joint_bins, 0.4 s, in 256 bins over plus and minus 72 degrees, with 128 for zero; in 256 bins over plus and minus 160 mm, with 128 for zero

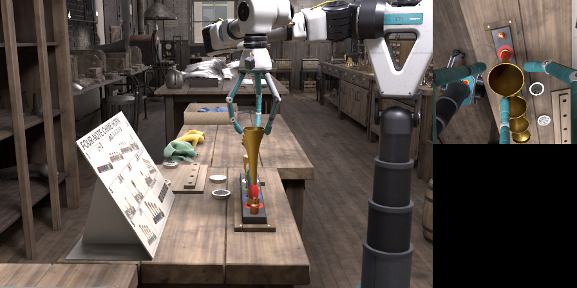R joints 72 60 -67 121 86 -101 164, 501 -282 244, 0 0 -100, -26 -96 0, 66, tips 0 -39 199, 34 19 199, -35 20 200. Torso joints 484. Base. Camera 1609 207 471, -86 -47 -22, -48 88 -1

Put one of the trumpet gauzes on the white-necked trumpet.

134 127 132 127 135 121 129 96 128 128 128 128 128 128 128 128 128 128 128 128 128
